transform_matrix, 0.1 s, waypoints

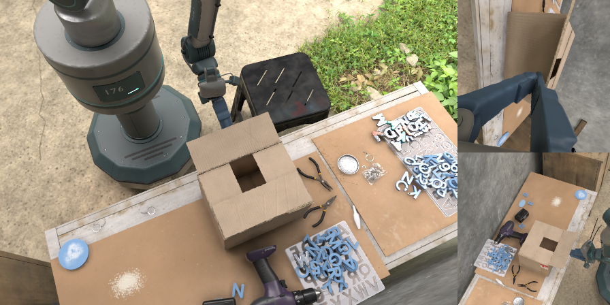R 443 245 174, 85 0 -53, 53 -9 85, 0. Camera 863 62 1065, -37 16 -91, 40 92 0
matrix: 0.043 0.526 0.849 0.443 0.996 -0.087 0.003 0.245 0.076 0.846 -0.528 0.174; gripper: 0.000

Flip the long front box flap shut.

matrix: 0.123 0.640 0.759 0.463 0.969 -0.243 0.048 0.241 0.216 0.729 -0.650 0.221
